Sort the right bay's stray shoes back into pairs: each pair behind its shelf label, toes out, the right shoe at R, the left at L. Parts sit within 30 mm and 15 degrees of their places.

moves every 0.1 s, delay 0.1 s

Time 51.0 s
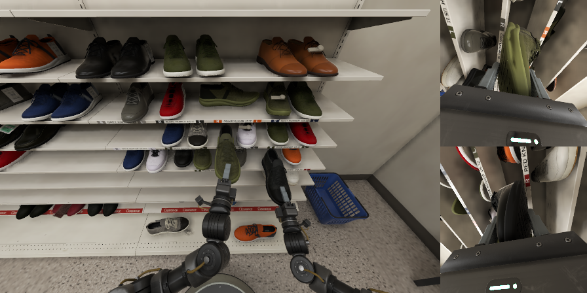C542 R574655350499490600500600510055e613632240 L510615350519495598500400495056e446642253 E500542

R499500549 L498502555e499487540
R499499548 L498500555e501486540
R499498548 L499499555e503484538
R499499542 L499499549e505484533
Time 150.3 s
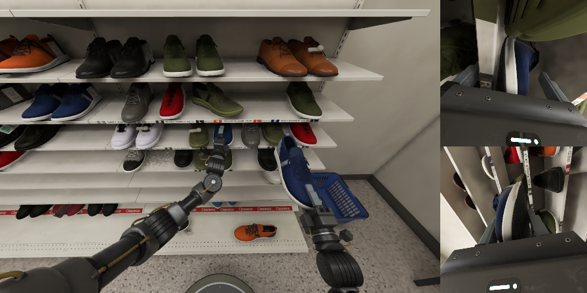C542 R577612323498490600500600510055e633618227 L504617407513499599499400499110e452623292 E500542

R493499501 L494500459
R493499501 L493500445
L491500438
L491500438
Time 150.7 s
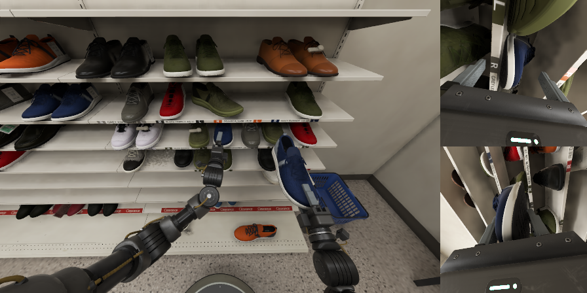C542 R574613324497490599500599510055e631620228 L502617390513500599500400500110e447630284 E500542

L491502446501500498500
L491505457500499494500
L490511474500498486500
L488518488499498478500
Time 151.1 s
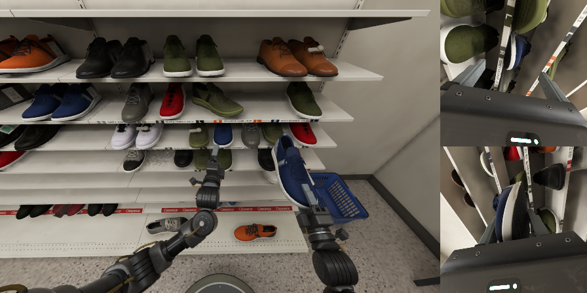C542 R574613324497490599500599510055e631620228 L498619369513499599490400500110e441639265 E500542

L485525496499497472500
L483528499499497468500e497505483
L482530499499497465500e498505483
L482530499498497465500
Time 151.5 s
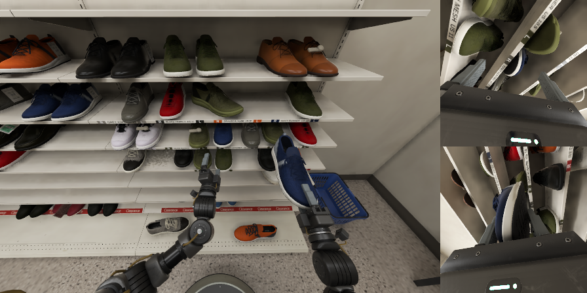C542 R574613324497490599500599510055e631620228 L491630368508496600449414501110e440642258 E500542

L482530498498497464500
L482530498498497465500
L481531498498497465500
L482531499498497465500
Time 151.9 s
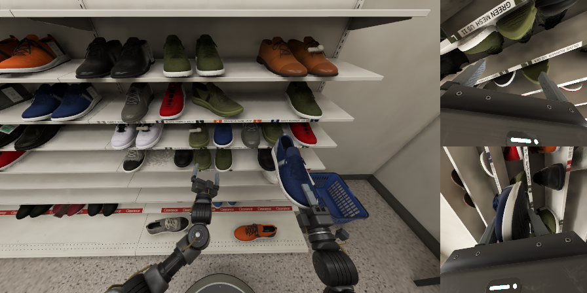C542 R574613324497490599500599510055e631620228 L484641367502496600417444500110e442643252 E500542

L483531499498497465500
L484528499498497468500
L487522499498498475500
L491516499499499482500
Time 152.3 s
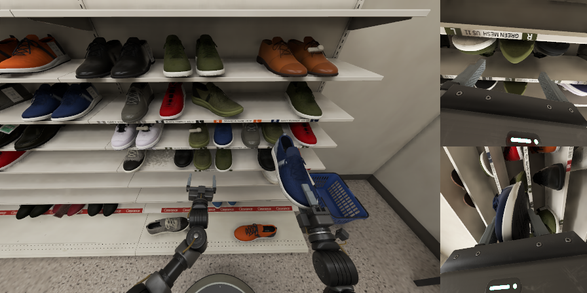C542 R574613323497490599500599510055e631620228 L478653367497499600401489497110e445643247 E500542

L495507500500499491500
L498502500
L500499500500500500500
hold
hold
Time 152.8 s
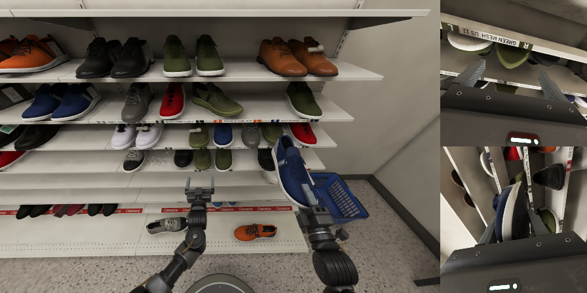C542 R574613324497490599500599510055e631620228 L476656367496500600400500496110e447643245 E500542

L500500509
L501500519
L501499530
L500500534
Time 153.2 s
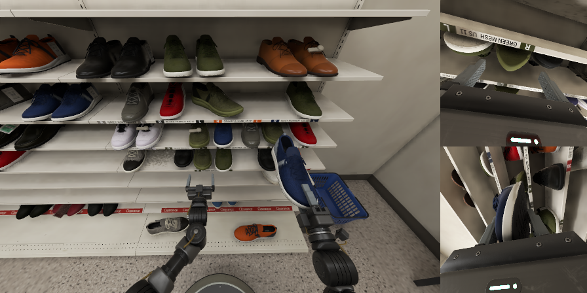C542 R574613324497490599500599510055e631620228 L476656372496500600400500496110e448643249 E500542

L498500534
L499500530
L499499526
L499499520499500500460
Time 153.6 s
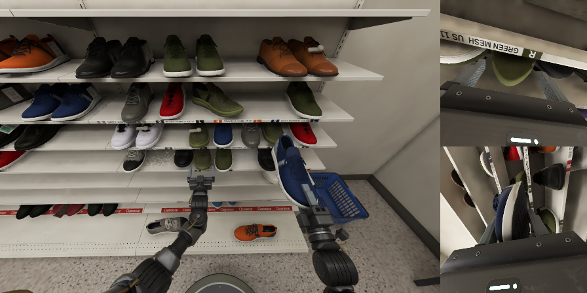C542 R574613323497490599500599510055e631620228 L476656386496499600400500496110e450640261 E500542

L499500511499500500460
L499500504500500500460
L500500500500500500460
L500500499500500500460
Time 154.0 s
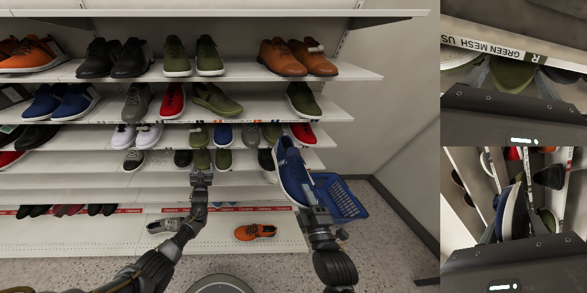C542 R574613324497490599500599510055e631620228 L476656390496500600400500496089e452638267 E500542

L500500499500500500490
L500500497500500500490
L500500486500500500490
L501500474e492508478
L501500468
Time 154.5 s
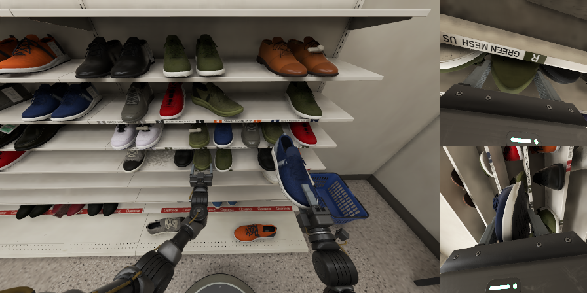C542 R574613323497490599500599510055e631620228 L476656388496500600400500496089e451638264 E500542

L501500471500500500521
L500500482
hold
hold
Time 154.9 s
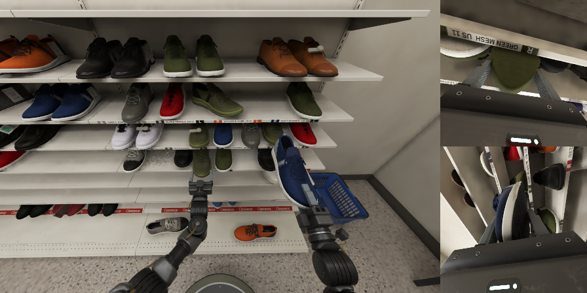C542 R574613324497490599500599510055e631620228 L476656377496500600400500496103e449642255 E500542

hold
L500499500
L500499499500500501500
L500499496499500508500
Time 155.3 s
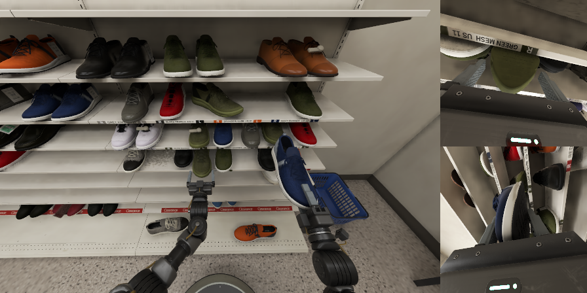C542 R574613324497490599500599510055e631620228 L476656377496500600400500496110e449642255 E500542

L500500493499500518500
L500500491499500530500
L500500491499500539500
L500500494499500544500
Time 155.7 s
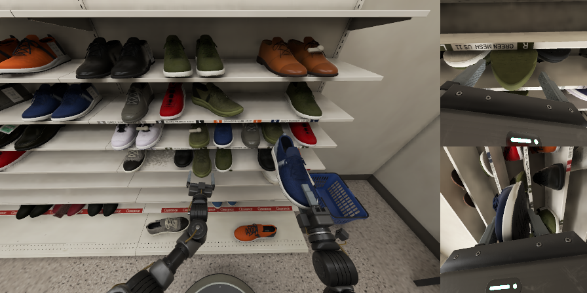C542 R574613324497490599500599510055e631620228 L476656374496500600405469496110e446642254 E500542

L500500498499499545500
L500500501499499545500
L500499501499499545500
L500500502499500542500
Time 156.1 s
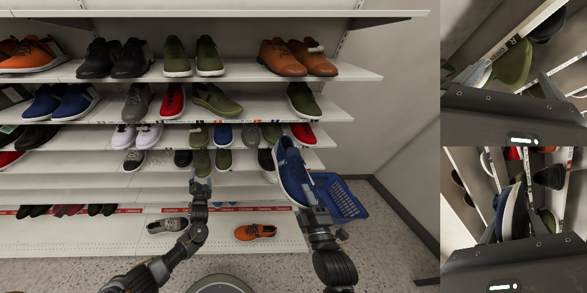C542 R574613323497490599500599510055e631620228 L476656373495499600443418496110e442642257 E500542

L500500504499500537486e492496516
L499499513500499529500e497494520
L499498521501499521475
L499499524501500514500
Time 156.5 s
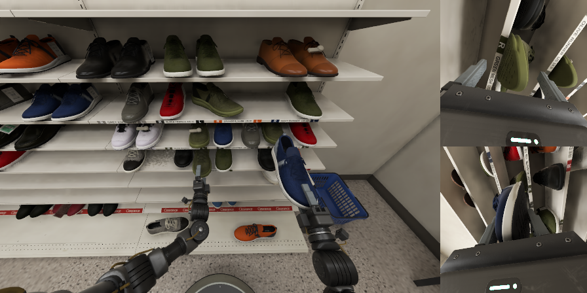C542 R574613324497490599500599510055e631620228 L476656377495497600488401497099e439640264 E500542

L500499521501500509460
L499499512501500505460
L499499504500500502460
L499500500500500500460
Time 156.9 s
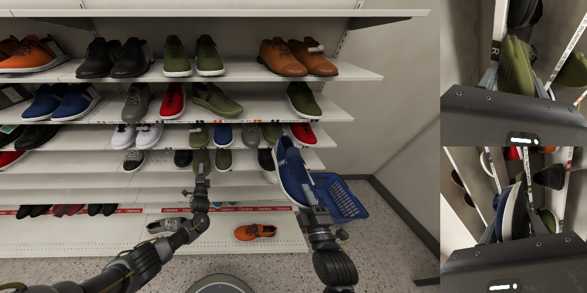C542 R574613323497490599500599510055e631620228 L476655384496495600501400495057e441637271 E500542

L500500500500500499490
L500500500500499500490
L500499500500499500490
hold
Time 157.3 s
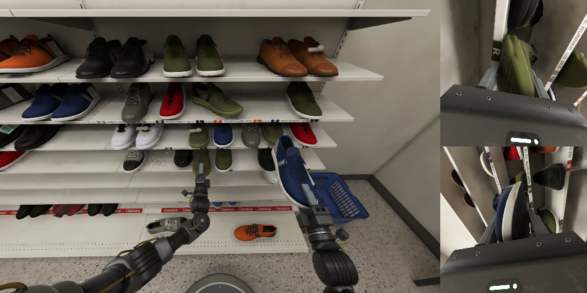C542 R574613323497490599500599510055e631620228 L476656384495495600500400495057e442637271 E500542

L499499499500500500500
hold
hold
hold
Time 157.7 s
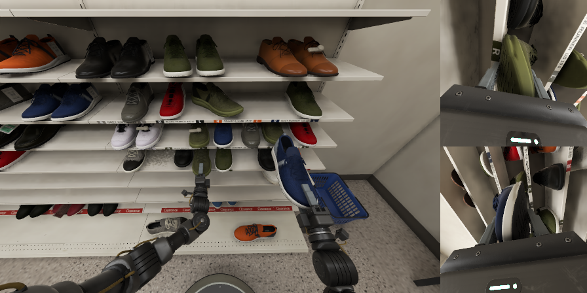C542 R574613323497490599500599510055e631620228 L476656384495495600500400495057e441637271 E500542

L501498488
L501496475
L501497458
L502497446
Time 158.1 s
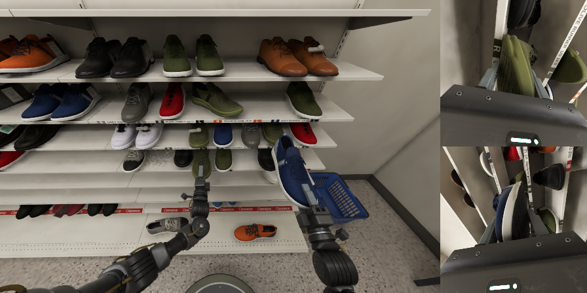C542 R574613323497490599500599510055e631620228 L476655375495497600500400497057e438640264 E500542

L503498439
L503497438
L503498438e487507459
L503498438e489504460
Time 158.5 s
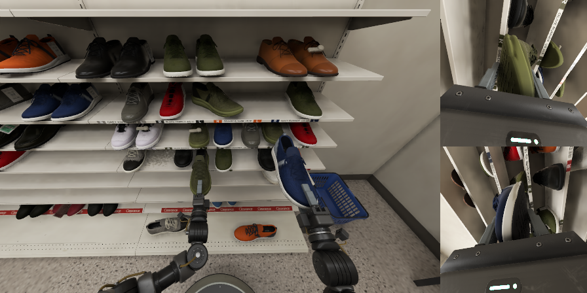C542 R574613324497490599500599510055e631620228 L477655350495497600500400497057e432644246 E500542

L502497438
L503496440e495501452
L501496450e498499455
L498497462e496498464
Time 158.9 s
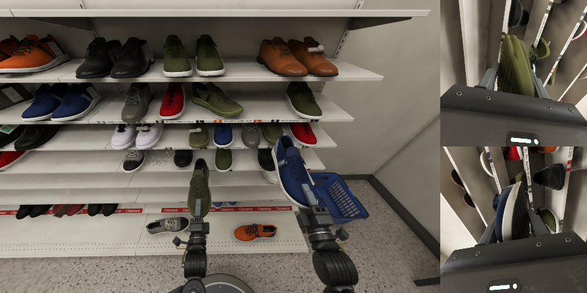C542 R574613323497490599500599510055e631620228 L479654328495497600500400497057e430644233 E500542

L487497479e486497481
R499499500 L474497490501501500500
L457496497
L445495499502501500500
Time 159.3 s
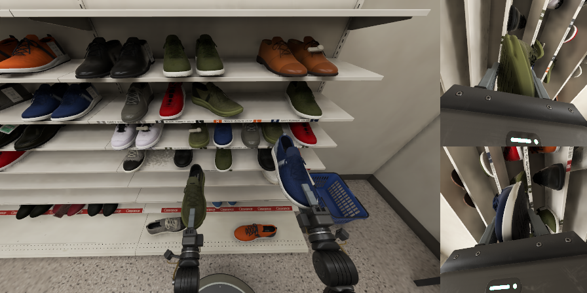C542 R574613323497490599500599510055e630620228 L471653320496497600500400497057e424643222 E500542

L441495499
L443495499502501500500
L456496499
L470496500e472487502
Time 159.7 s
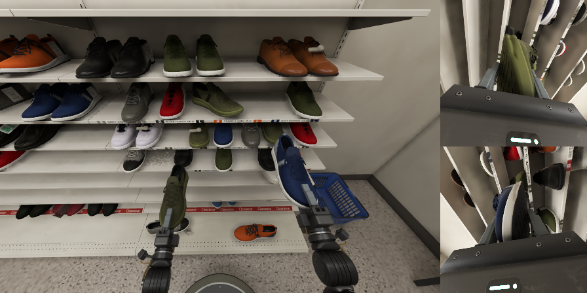C542 R574612323497490599500599510055e631620228 L448652319498496600500400496057e402637220 E500542

L485498500
hold
hold
hold
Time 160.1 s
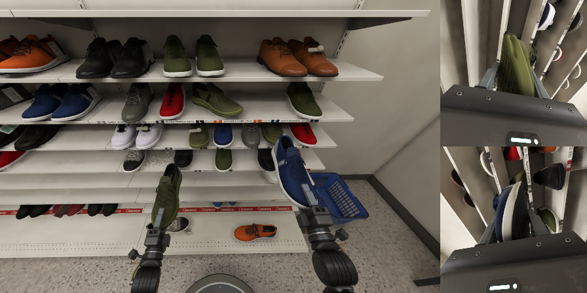C542 R574613323497490599500599510055e631620228 L442652319498496600500400496057e395634220 E500542

hold
R500497500 L500497500502501500500
R500493500e500494500 L500493500e499494500
R500486500e500487500 L500486499e500487500
R500479499e500480500 L500480499e501481500
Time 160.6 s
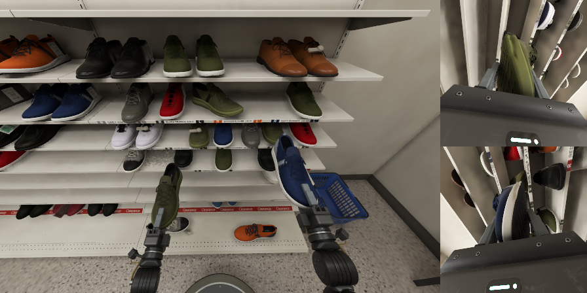C542 R574612323497490599500599510055e631620228 L442651319498496600500400496057e394634221 E500542

R500474499e500478500 L500474499e500478500
R500471499e500477500 L500471500e499477500
R500472500e500478500 L500472500e500478500
R500475500e500478500 L500475500e500479500
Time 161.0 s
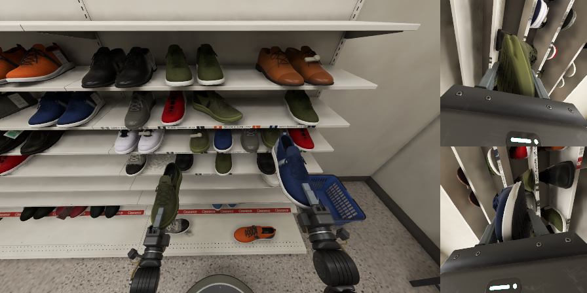C542 R574611323497490599500600510055e631620228 L442650319498496600500400496057e394633220 E500542

R500477499e500479500 L500477500e501479500
R500479499e500479500 L500479500e501479500
R499479500e500479500 L500479499e501479500
R499478500e500478500 L500478499e501479500
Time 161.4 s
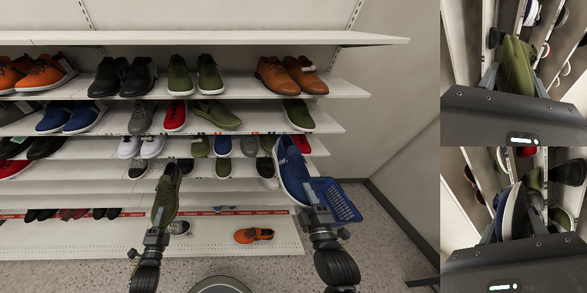C542 R574611323497490599500599510055e631620228 L442649319498496600500400496057e394633220 E500542

R500476500e500478500 L500476500e501478500
R500477499e500478500 L500478500e501479500
R500477499e500478500 L500477499e501479501
R500477499e500478500 L500477499e501479501
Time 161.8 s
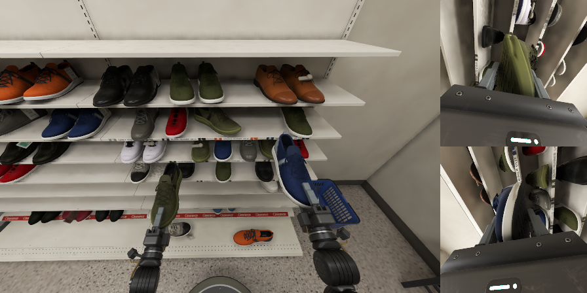C542 R574611323497490599500599510055e631620228 L442650319498496600500400496057e394633220 E500542

R500477500e500478500 L500477500e501479500
R500480500e500478499 L500481500e502479500
R500487500e500482499 L500487500e503483500
Le502491501
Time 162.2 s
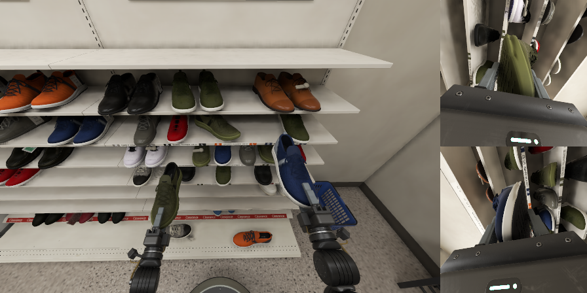C542 R574611323497490599500599510055e631620228 L443650319498496600500400496057e394633220 E500542

hold
hold
hold
hold
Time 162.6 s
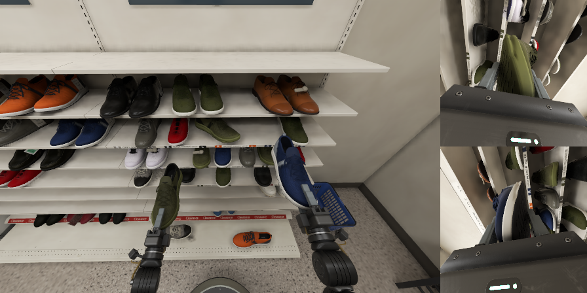C542 R574613323497490599500599510055e631620228 L443652319498496600500400496057e395634220 E500542

R500497510 L500498510
R500497522 L500498522502499500500
R500497535 L500499536
R500500541 L500500542
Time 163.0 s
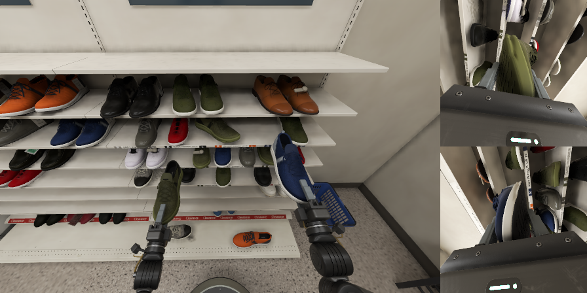C542 R574613332497490599500599510055e630621234 L443652328498495600500400495057e397635226 E500542

R500500543 L499500544
R499502543 L499501542
R499504545e494500536 L499504543
R499505549 L499505547
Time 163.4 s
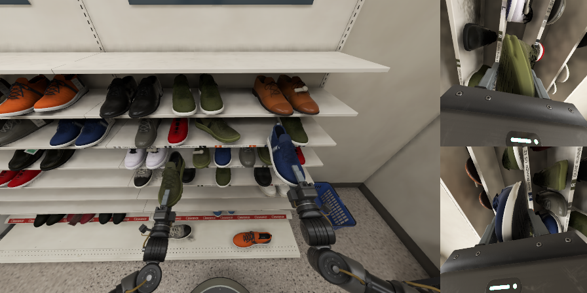C542 R574614350497490599500599510055e628622248 L442653346498495600500400495057e400637239 E500542

R499504554 L499505552e512501540
R499503556 L499504555e514499542
R499501557 L499502556e516497543
R499499556 L498500555
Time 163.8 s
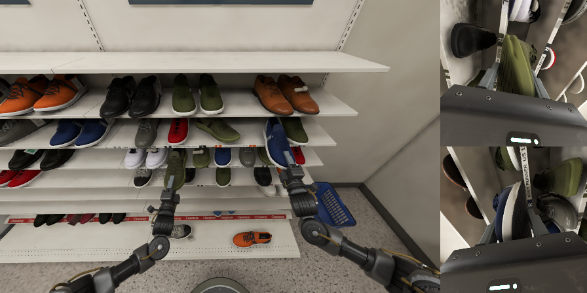C542 R573616370497490599500599510055e624621259 L442655365498495600500400495057e404637251 E500542

R500498551 L499498550
R499499544 L499499543
R499499533 L500499533
R499499523500500500540 L500499523500500500540
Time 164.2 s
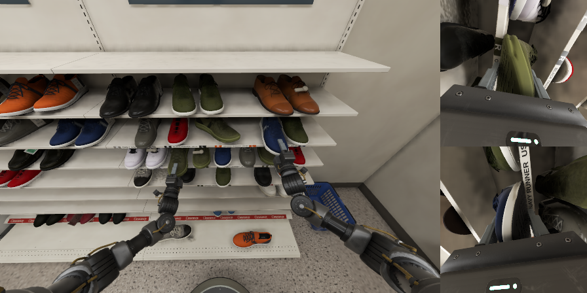C542 R573616391497490599500599510055e617619275 L441655387498495600500400495057e413634269 E500542

R500499511500500500540 L500499511500499500540
R500499503500500500540 L500499503500500500540
R500500499500500500540 L500500499500500500539
R500500500500500500531
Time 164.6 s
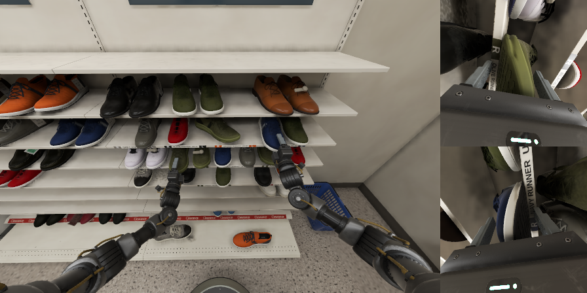C542 R573616395497490599500600510086e615619278 L441655390497495600500400495092e414634272 E500542

hold
hold
hold
R500500501 L500500501
R499500509499500500500 L500500510
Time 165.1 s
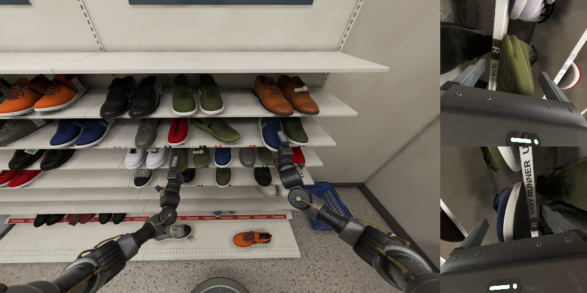C542 R573616395497490599500600510110e615619278 L441655390497495600500400495110e414634272 E500542

R499499520497500500500 L499499521499500500500
R499499530495500500500 L499499530497500500500
R500499533494500500500 L500500533
R500499530495500500500 L500500530497500500500
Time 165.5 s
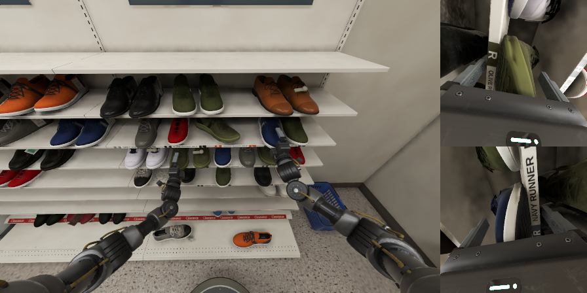C542 R573616406497496600500600504110e612616285 L441655400497497600500400497110e419631280 E500542

R500499522496500500500 L500500522
R500500501497500500500e503495503 L499500501498500500500
R500499480e513500489 L500500480
R501499458e521505474 L501500458
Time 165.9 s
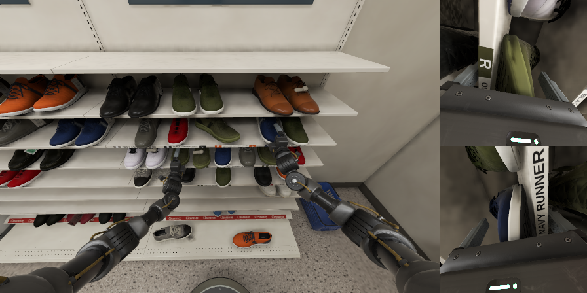C542 R572616409497500600499600500110e611614288 L441655404497500600500400500110e421629283 E500542

R501499445e523508466 L501498445
R504499444500500502500e522507464 L501499441
R506500451500500507500e519505466 L501500444
R512500468500500515500e516502474 L498498457501500498500
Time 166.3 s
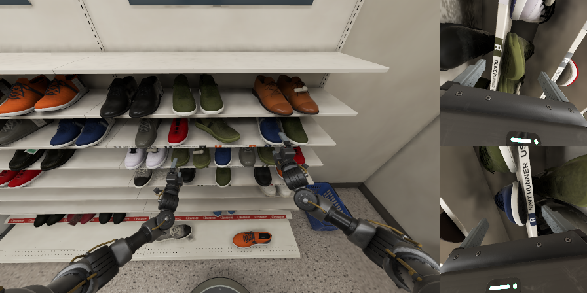C541 R574616386497500600495600499110e622617273 L442655380497501600500400501110e408635264 E500542

R517500483500501522500e513499481 L495495473501500494500
R521500493500501528500 L488488487501500486500
R523500497500500532500 L480480496501499477500
R525500498499500535500 L473474499501499470500
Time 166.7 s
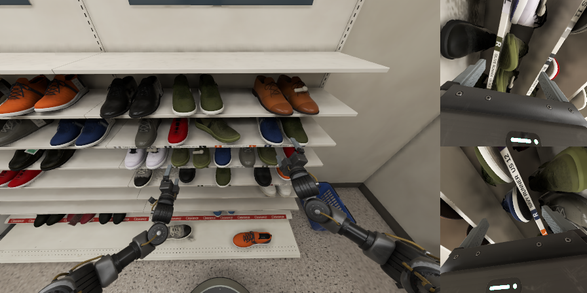C542 R582616381497500600459591499110e627616266 L437650372497500600481402500110e402635256 E500542

R525500497499500535500 L470471499502500467500e474490492
R525500497499500535500 L468469499502500466500
R525500498499500535500 L468469500501500465500
R526500498499500535500 L469470500501500465500
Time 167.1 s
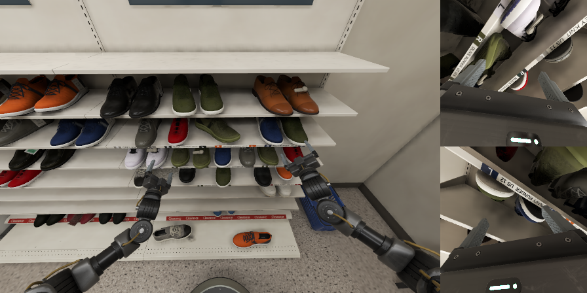C542 R592616380497500600420560498110e632614260 L425638372496500600437422498110e391631252 E500542

R525500498500500535500e512492489 L469470500501499465500
R524500497500500534500 L470469499501499466500
R523500498499500532500 L470469499501500466500
R518500498499500525500 L470470499502500466500
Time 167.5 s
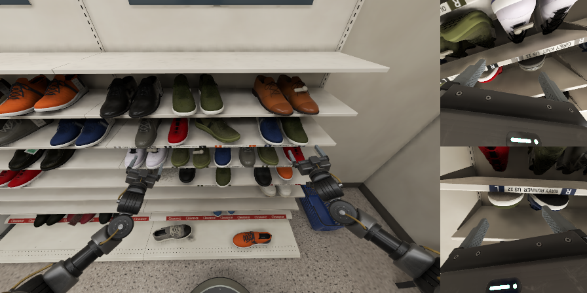C542 R601616380497500600402521498110e636611257 L413627372495500600411456496110e384627250 E500542

R512499499499500517500 L471472500502500468500e477483495
R505500500500500509500 L478479500501500475500e481485497
R502500500500500503500 L484485500500500483500
L492493500500500491500
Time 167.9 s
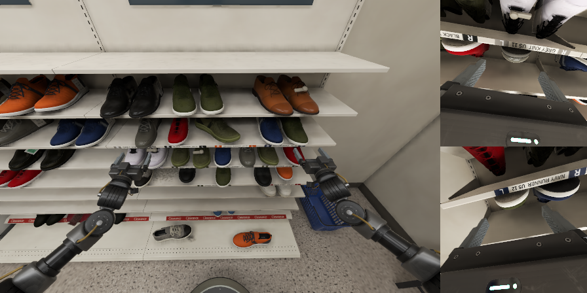C542 R606616379497500600400499497110e638610255 L403617372496500600400495496110e375621247 E500542

R501500500
hold
hold
hold
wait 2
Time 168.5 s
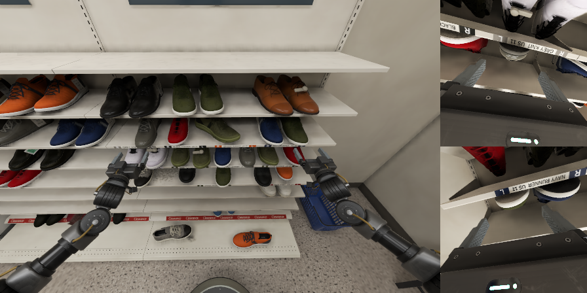C542 R606616379497500600400500497110e638610254 L402616372496500600400500496110e374619247 E500542

L501500500
hold
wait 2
R499500509 L499500510
R499500519 L498500521
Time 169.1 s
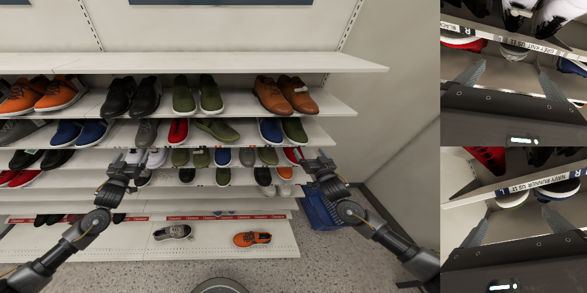C542 R606616380497500600400500497110e637610255 L402616372496500600400500496110e374619248 E500542

R499501530 L498501533
R499502535 L498501539
R499501535 L498500538
R499500530 L499500533
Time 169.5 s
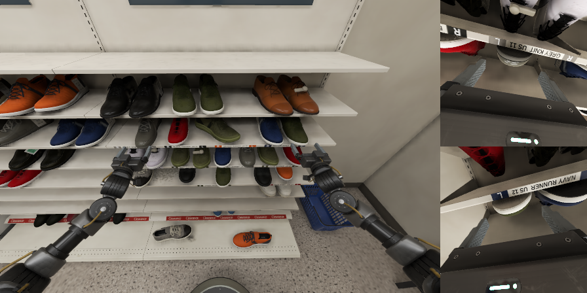C542 R605616392497500600400500497110e631612265 L401616386495500600400500495110e379620259 E500542

R499499525 L499500526
R499500519500500500460 L499500520500500500460
R500500511500500500460 L499500512500500500460
R500500503500500500460 L500500504500500500460
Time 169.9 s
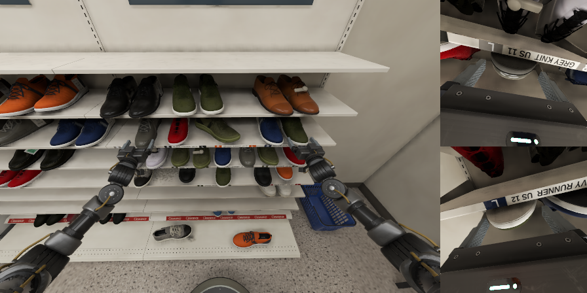C542 R605616402497500600400500497108e627613273 L400616396495500600400500495108e382620267 E500542

R500499500500500500460 L500499499500500500460
R500499499500500500490 L500499499500499500460
R500499499500500500490 L500499500500500500490
R500499498500500500490 L500499499500500500490
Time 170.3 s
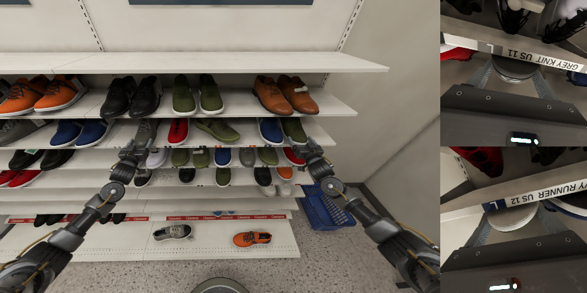C542 R605616402497500600400500497096e627613273 L401616397495500600400500495083e383620267 E500542

R500499492 L500499493500500500490
R501499483e510497488 L500499485
R501499474 L501499477
R501499469 L502499473e489500480
